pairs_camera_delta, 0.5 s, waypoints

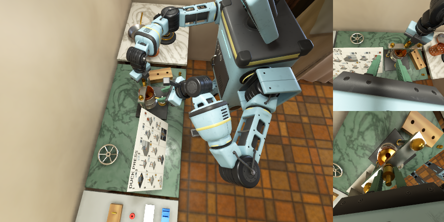R -135 -171 880, 1 37 93, 61 -74 29, 30. L -19 -71 679, -62 7 78, 35 -87 35, 42. Base. Camera 1801, 0 -37 -93

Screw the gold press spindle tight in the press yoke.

R: position x=+0 y=+1 z=+1 rotation rx=+0.6 ry=+23.0 rz=+57.7 grip=-3 | L: position x=+0 y=+0 z=+0 | base forward=+0 left=+0 turn_left=+0.0
